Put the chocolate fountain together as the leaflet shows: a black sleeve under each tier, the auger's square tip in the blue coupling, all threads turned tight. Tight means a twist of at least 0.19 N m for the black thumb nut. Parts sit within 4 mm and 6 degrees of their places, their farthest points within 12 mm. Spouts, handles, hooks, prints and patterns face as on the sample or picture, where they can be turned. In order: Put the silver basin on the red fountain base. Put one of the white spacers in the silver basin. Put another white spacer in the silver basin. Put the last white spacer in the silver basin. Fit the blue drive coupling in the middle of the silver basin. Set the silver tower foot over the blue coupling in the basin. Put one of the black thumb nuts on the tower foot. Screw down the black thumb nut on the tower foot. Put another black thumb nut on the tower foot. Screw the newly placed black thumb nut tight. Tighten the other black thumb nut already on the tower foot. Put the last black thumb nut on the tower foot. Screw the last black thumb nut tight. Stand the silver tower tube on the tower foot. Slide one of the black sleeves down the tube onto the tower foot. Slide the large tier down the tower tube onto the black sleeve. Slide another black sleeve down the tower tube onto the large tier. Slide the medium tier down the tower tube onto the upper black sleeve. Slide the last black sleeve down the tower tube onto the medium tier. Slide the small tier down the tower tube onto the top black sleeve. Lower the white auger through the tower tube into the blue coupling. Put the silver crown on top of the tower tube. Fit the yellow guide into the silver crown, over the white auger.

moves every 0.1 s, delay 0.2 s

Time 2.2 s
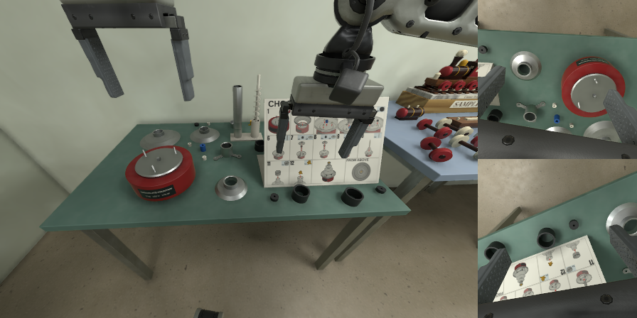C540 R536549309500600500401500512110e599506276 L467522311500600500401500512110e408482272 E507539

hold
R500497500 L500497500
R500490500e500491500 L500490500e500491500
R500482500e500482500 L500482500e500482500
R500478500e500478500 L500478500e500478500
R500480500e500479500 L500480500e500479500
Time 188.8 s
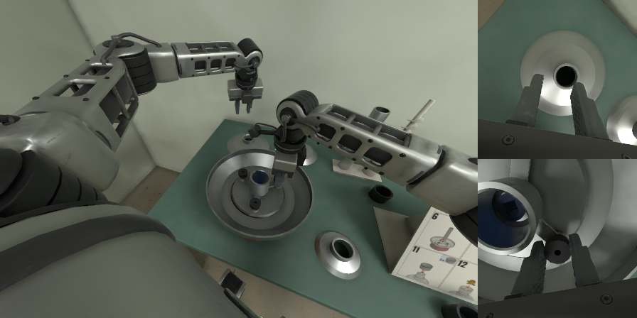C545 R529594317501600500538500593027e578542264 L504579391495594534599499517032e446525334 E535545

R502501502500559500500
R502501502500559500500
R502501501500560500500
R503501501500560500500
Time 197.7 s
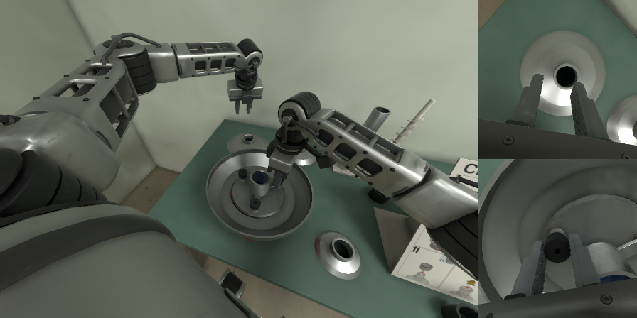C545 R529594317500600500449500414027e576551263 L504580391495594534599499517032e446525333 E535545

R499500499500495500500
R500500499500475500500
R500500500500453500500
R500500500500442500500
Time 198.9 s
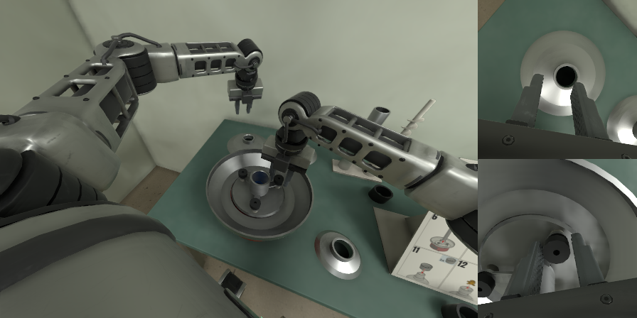C545 R530594317500600500591500459032e578544264 L504580391495594534599499517032e446525333 E535545

R500500500500440500500
R500500500500440500500
R500500500500440500500
R500500500500440500500
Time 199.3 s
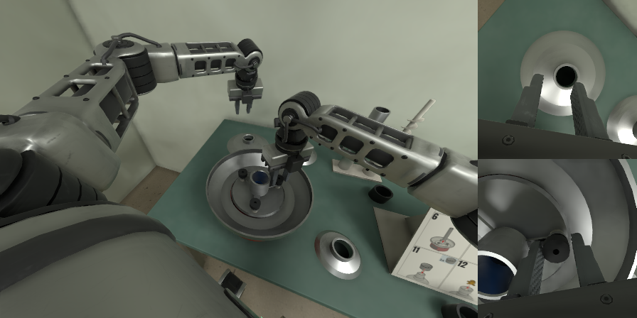C545 R529594317500600500589500545032e578543264 L504580391495594534599499517032e446525333 E535545

R500500500500440500500
R500500500501440500500
R500500500500440500500
R500500500500440500500
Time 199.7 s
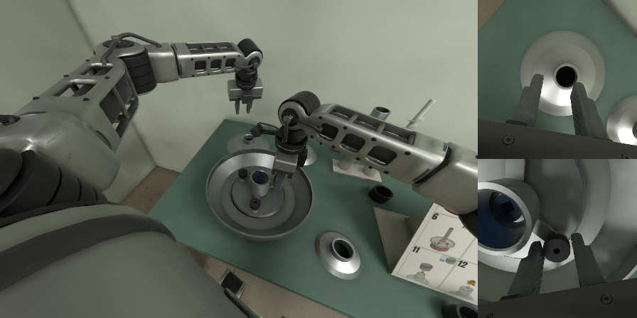C545 R529594317500600500521500598032e579540264 L504580391495594534599499517032e446525333 E535545

R500500500500440500500
R501500500500440500500
R500500500500440500500
R500500500500440500500
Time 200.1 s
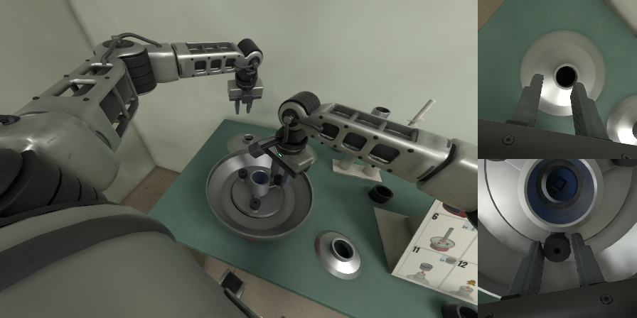C545 R530594317500600500438500578032e579539264 L504580391495594534599499517032e446525333 E535545

R500500500500440500500
R500500500500440500500
R500500500500444500500
R500500500500465500500
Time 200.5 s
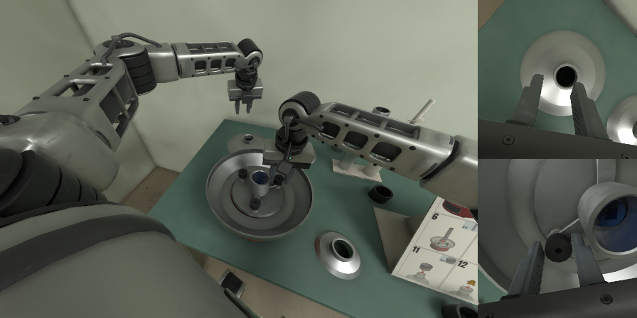C545 R530594317500600500400500501032e579537264 L504580391495594534599499517032e446525333 E535545

R500500500500487500500
hold
hold
R500499500500500500469
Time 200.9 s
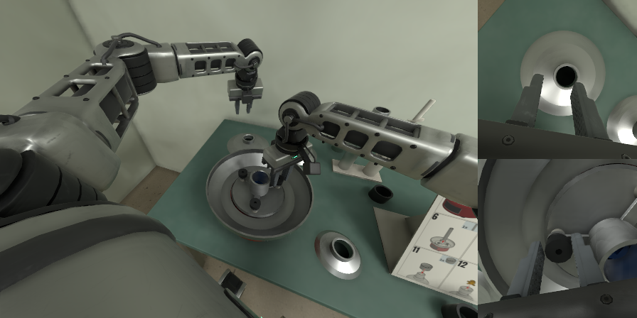C545 R530594317500600500413500450032e579537264 L504580391495594534599499517032e446525333 E535545

hold
hold
hold
R501499501501505500500
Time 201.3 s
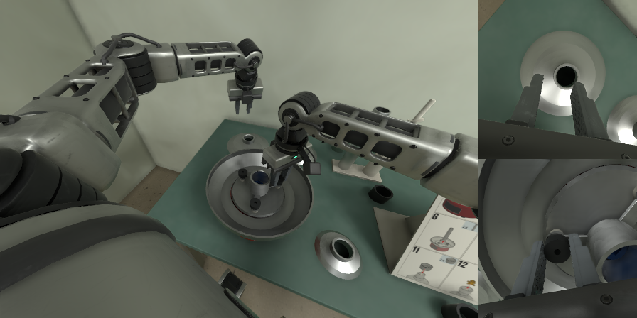C545 R529594316500600499414499450027e579537264 L504580391495594534599499517032e446525333 E535545

R501499501501525500500e500505500
R501500501500547500500
R501500501500558500500
R501500501500560500500
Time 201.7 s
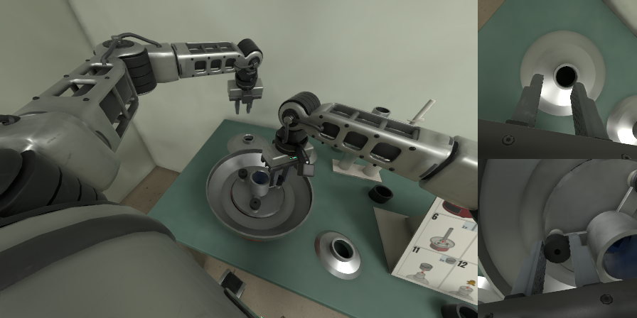C545 R529594316499600500404499472027e579538264 L504580391495594534599499517032e446525333 E535545

R501500501500561500500
R501500501500561500500
R501500501500561500500
R501500501499561500500
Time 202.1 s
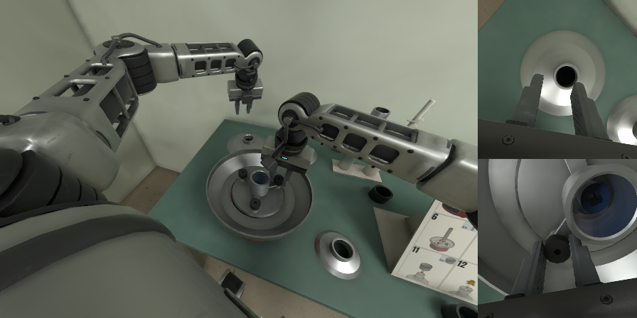C545 R529594317500600500417500556027e579539264 L504580391495594534599499517032e446525334 E535545

R501500501499561500500
R501500501500560500500
R501500501500560500500
R501500500500561500500
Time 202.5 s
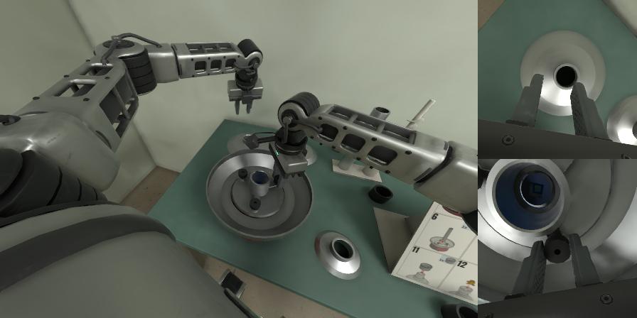C545 R529594317500600500491500600027e579540264 L504580391495594534599499517032e446525334 E535545

R501500500500561500500e500507499
R501500500500561500500
R501500500500560500500
R501500500500560500500
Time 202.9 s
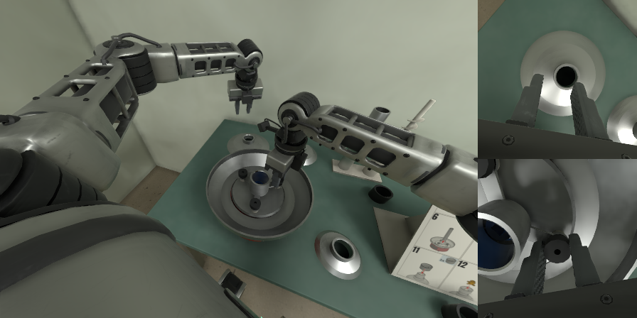C545 R529594317500600500572500570027e579541264 L504580391495594534599499517032e446525333 E535545

R501500500500560501500
R501500500500560501500
R501500500500560501500
R501500500500560501500
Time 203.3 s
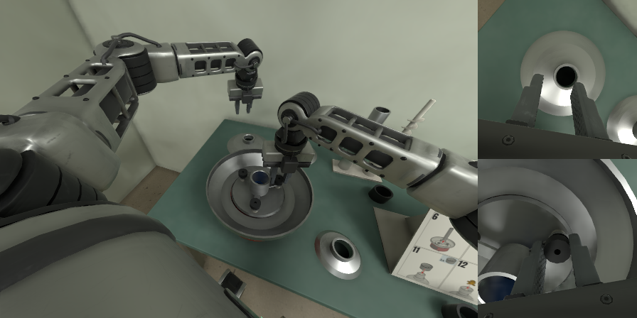C545 R529594317500600500599500489027e578544264 L504579391495594534599499517032e446525333 E535545

R501500500500561501500e498510499
R501500500500561501500
R501500500500560501500
R501500500500560500500
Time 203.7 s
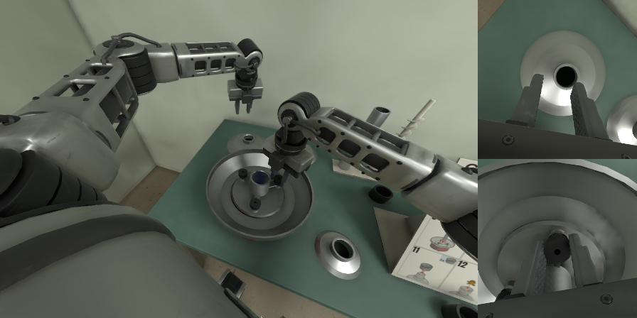C545 R529594317500600500553500415027e578546263 L504580391495594534599499517032e446525333 E535545

R501500500500560500500
R501500500500556500500
R501500501500536500500
hold
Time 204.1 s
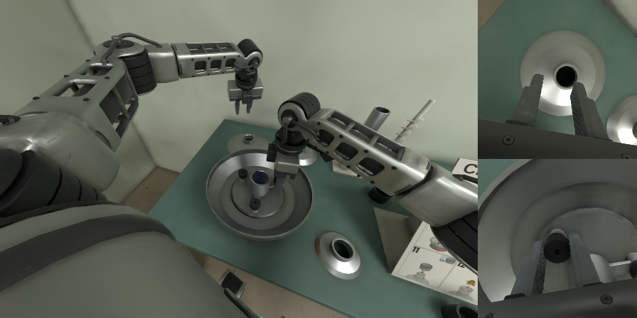C545 R529594317500600500469500405027e577550263 L504580391495594534599499517032e446525333 E535545

hold
hold
R501500501500500500510
R501500501500500500505
hold
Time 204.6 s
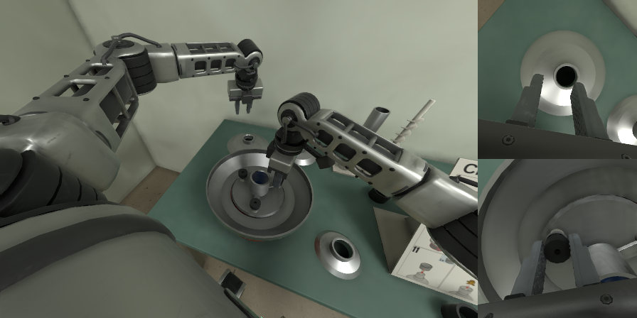C545 R529594317500600500450500414027e576551263 L504580391495594534599499517032e446525334 E535545

hold
R499500499500486500500
R500500500500463500500
R500500501500446500500
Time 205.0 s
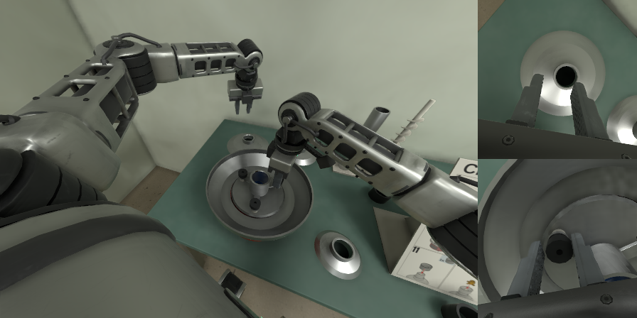C545 R530594317500600500449500414032e576551263 L504580391495594534599499517032e446525334 E535545

R500500501500441500500
R500500500500440500500
R500500500500440500500
R499499500500440500500
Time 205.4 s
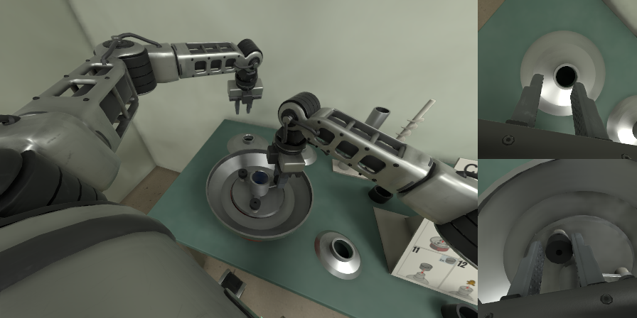C545 R530594317500600500515500401032e577548263 L504580391495594534599499517032e446525333 E535545

R499500500500440500500
R499500501500440500500e500498500
R500500500500440500500
R500500500500440500500
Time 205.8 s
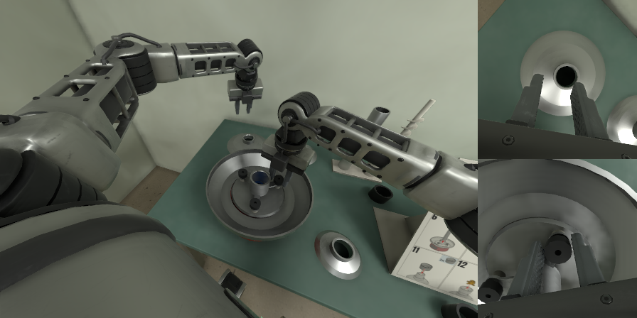C545 R529594317500600500586500449032e578544264 L504580391495594534599499517032e446525333 E535545

R500500500501440500500
R500500500501440500500
R500500499500440500500
R500500500500440500500
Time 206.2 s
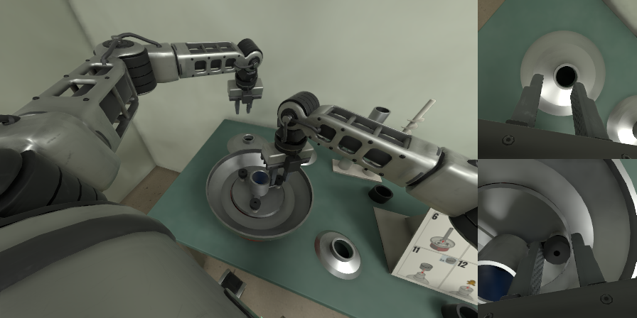C545 R529594317500600500594500535032e578543264 L504579391495594534599499517032e446525333 E535545

R500500500500440500500
R500500500500440500500
R500500500500440500500
R500500500500440500500
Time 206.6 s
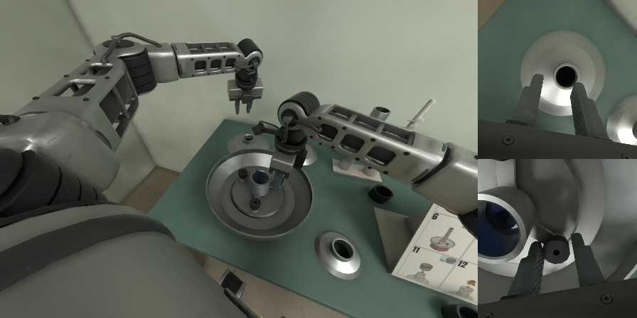C545 R529594317500600500532500595032e578540264 L504579391495594534599499517032e446525333 E535545

R500500500500440500500
R500500500500440500500
R500500500500440500500
R500500500500440500500
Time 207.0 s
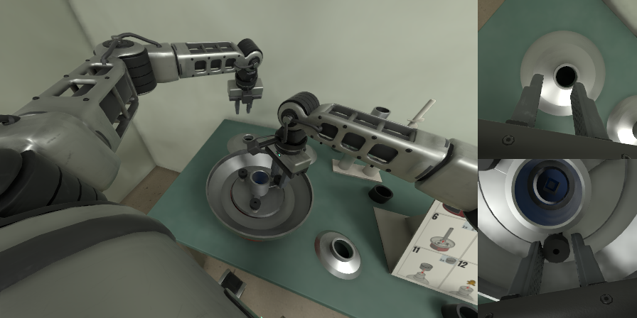C545 R529594317500600500447500585032e578539264 L504579391495594534599499517032e446525333 E535545

R500500500500440500500
R500500500501440500500
R500500500501440500500
R500500500500453500500
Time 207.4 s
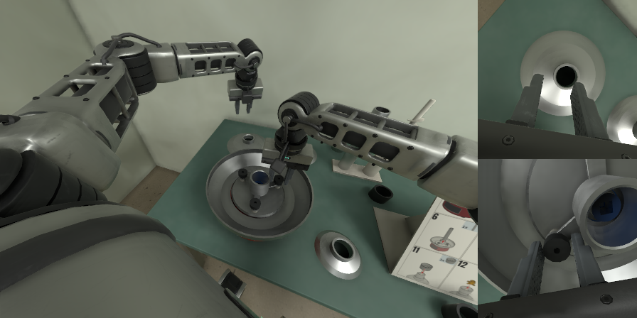C545 R529594317500600500401500513032e579537264 L504579391495594534599499517032e446525333 E535545

R500500500500477500500
R500500500500494500500
hold
hold
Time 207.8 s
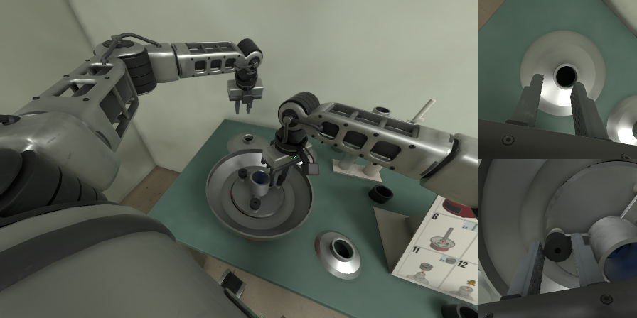C545 R529594317500600500413500451032e579537264 L504580391495594534599499517032e446525333 E535545

R500499500500500500469
hold
hold
hold
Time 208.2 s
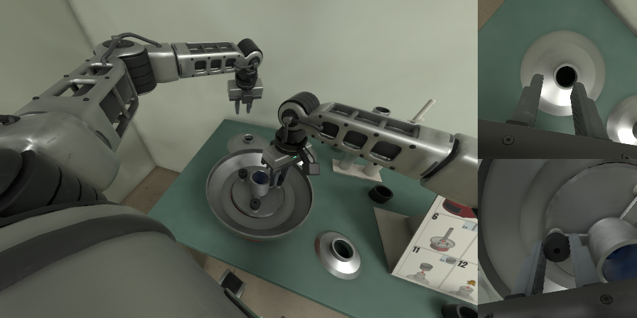C545 R529594317499600500413500450027e579537264 L504580391495594534599499517032e446525333 E535545

R501500501500514499500e499503500
R501500501500537500500
R501500501500554500500
R500500500500559500500
R500500500500560500500
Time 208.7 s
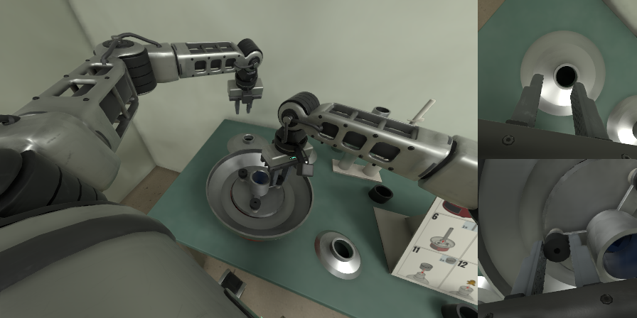C545 R529594317500600500404500473027e579538264 L504579391495594534599499517032e446525334 E535545

R500500500500560500500
R500500500499560500500
R500500501499560500500
R499500501500560500500e498507500
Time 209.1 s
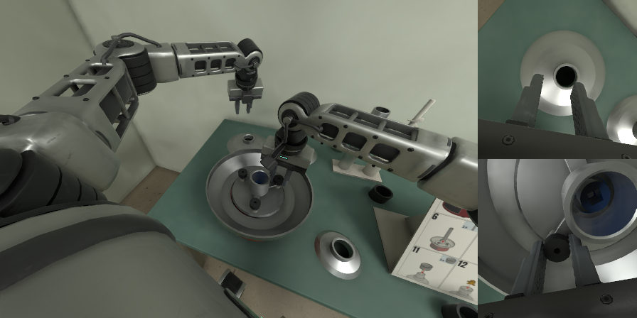C545 R529594317500600500417500556027e579538264 L504579391495594534599499517032e446525334 E535545

R499499501500560500500
R499499501500560500500
R499499501500560500500
R499499502500560500500
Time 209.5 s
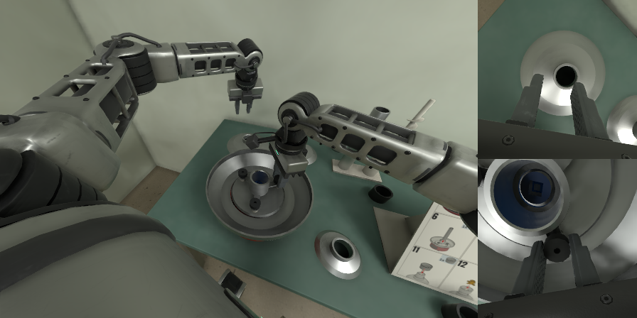C545 R529594317500600500491500600027e578540264 L504579391495594534599499517032e446525334 E535545

R499499502500560500500
R499499502500561500500
R499499502501561500500
R500499502501560500500
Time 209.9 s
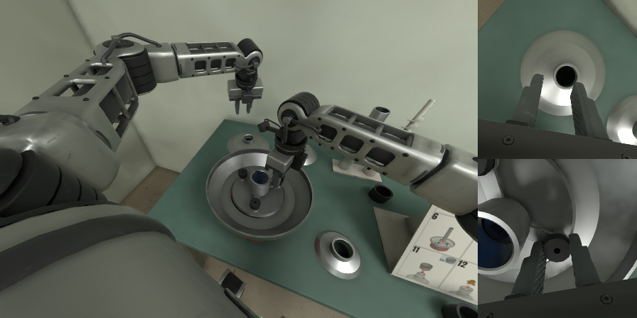C545 R529594317500600500571500570027e578542264 L504579391495594534599499517032e446525334 E535545

R500499503501560500500
R500499503501560500500e498508499
R500499503501560500500
R501499503501560500500
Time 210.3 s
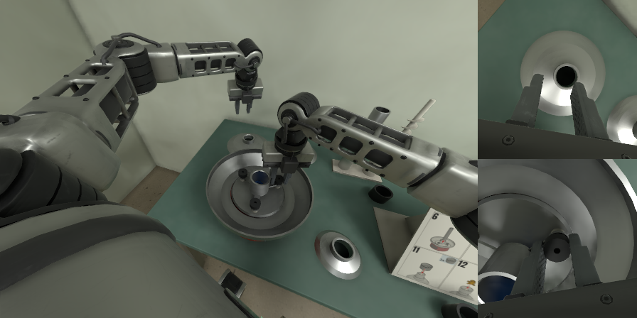C545 R529594316500600499599500489027e578543264 L504579391495594534599499517032e446525334 E535545

R501499502500560500500
R501499502500560500500
R501499502500561500500
R501499502500562500500
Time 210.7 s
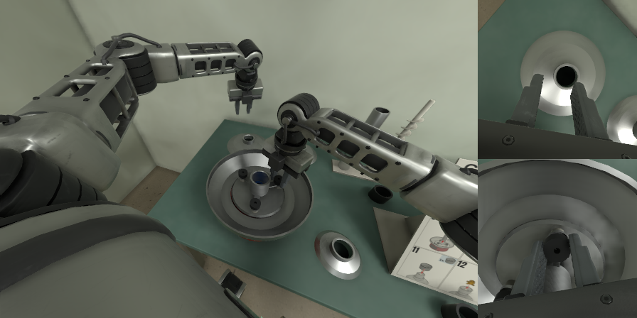C545 R529595316500600500555500416027e577547263 L504580391495594534599499517032e446525334 E535545

R500499501500562500500
R499499502500548500500
R499499502500524500500
hold
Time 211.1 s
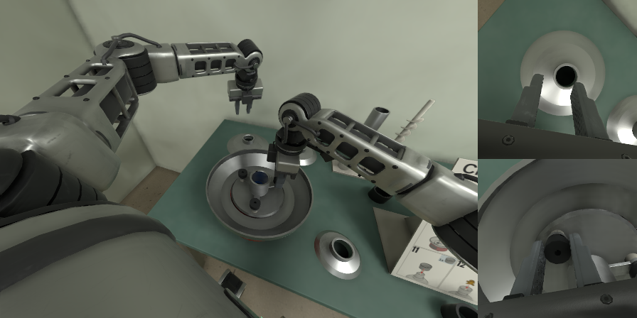C545 R530595317500600500469500405028e577550263 L504580391495594534599499517032e446525334 E535545

hold
R500500501501501500510
R500500501501501500504
R500500501500496500500
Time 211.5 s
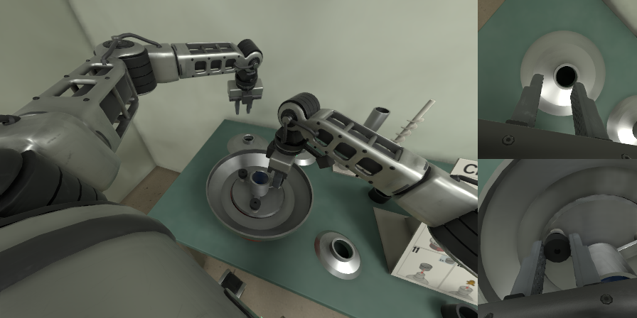C545 R529594317500600499451499413027e576550263 L504580391495594534599499517032e446525334 E535545

R500500500500477499500
R500500500500457499500
R500500500500447500500
R500500500500446500500e502496500
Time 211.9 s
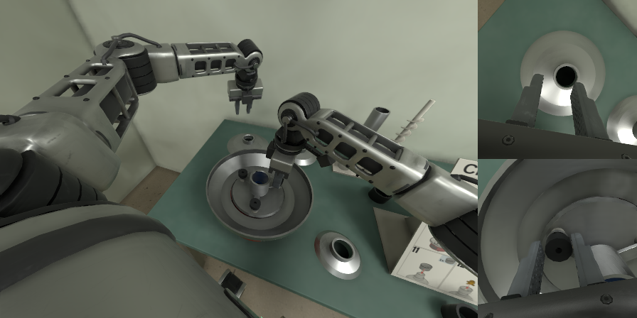C545 R529594317500600500462500407031e576550263 L504580391495594534599499517032e446525333 E535545

R501500500500446500500
R500499500500445500500
R500499500500445500500
R500500500500445500500
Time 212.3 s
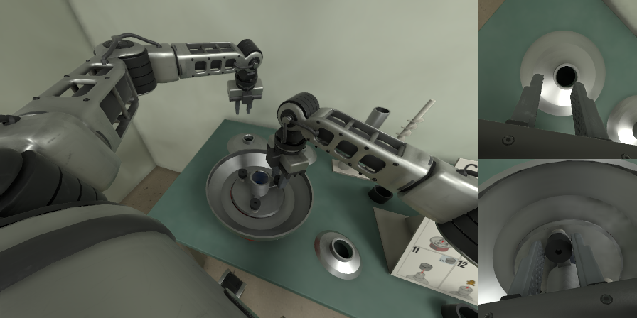C545 R529594317500600500539500408031e577547263 L504580391495594534599499517032e446525333 E535545

R500500500500445500500
R500500500500445500500
R500500500500446500500
R500500500500446500500
